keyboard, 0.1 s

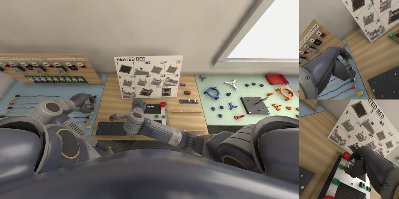R -74 591 227, 1 100 8, 1 -8 100, 10, tips 15 29 124, 16 63 126, 6 45 63, -10 43 56, -22 42 51. L -340 534 228, 0 100 0, -1 0 -100, 44, tips 15 -17 124, 24 -76 126, 6 -76 125, -10 -40 66, -22 -39 60. Base. Head 0 63. Camera 685, 0 89 45, 100 0 0

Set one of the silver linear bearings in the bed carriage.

R> f4 s1 x10 L> x1
